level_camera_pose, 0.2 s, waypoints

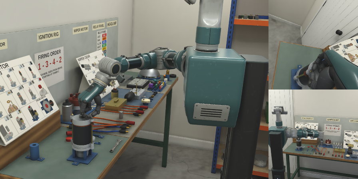R -159 476 1187, 1 100 -1, -78 0 -63, 0, tips 17 34 106, 19 54 108, 7 45 63, -10 43 56, -22 42 51. Base. Camera 656, 1 28 96, 100 -4 0
R460619547501600499422500437000t500500500i500500500m500500500r500500500l500500500 B500500500

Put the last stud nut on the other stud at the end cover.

R461619547500600500406500465000t500504498i501496498m500499500l501499501
